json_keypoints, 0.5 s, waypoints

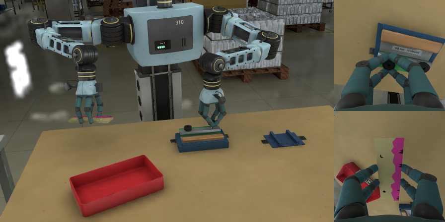R 333 -390 910, 23 -9 -97, -81 53 -24, 43, tips 18 -30 131, 19 30 131, -19 30 131, -19 -30 131. L 429 35 855, 0 0 -100, -2 -100 0, 0, tips 19 5 131, 19 -8 131, -19 -8 131, -19 5 131. Base. Camera 1438 -458 1412, -87 28 -42, 32 94 -5
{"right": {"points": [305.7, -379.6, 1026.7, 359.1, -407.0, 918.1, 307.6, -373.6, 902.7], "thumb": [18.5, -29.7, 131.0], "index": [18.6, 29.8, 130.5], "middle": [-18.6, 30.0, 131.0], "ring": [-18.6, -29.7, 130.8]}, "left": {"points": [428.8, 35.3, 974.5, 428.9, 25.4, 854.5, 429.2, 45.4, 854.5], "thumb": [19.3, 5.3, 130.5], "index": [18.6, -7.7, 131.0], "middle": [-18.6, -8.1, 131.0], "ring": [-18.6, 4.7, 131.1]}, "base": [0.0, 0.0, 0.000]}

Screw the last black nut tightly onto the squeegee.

{"right": {"points": [305.9, -379.4, 1026.8, 353.4, -403.1, 916.4, 313.5, -377.2, 904.6], "thumb": [18.5, -16.4, 128.5], "index": [18.6, 6.0, 122.7], "middle": [-18.6, 6.3, 124.3], "ring": [-18.6, -7.1, 124.3]}, "left": {"points": [429.2, 34.7, 965.9, 429.8, 24.9, 845.9, 428.7, 44.9, 845.9], "thumb": [18.9, -1.1, 127.6], "index": [18.6, 4.8, 125.0], "middle": [-18.6, 4.4, 125.3], "ring": [-18.6, -8.4, 124.8]}}
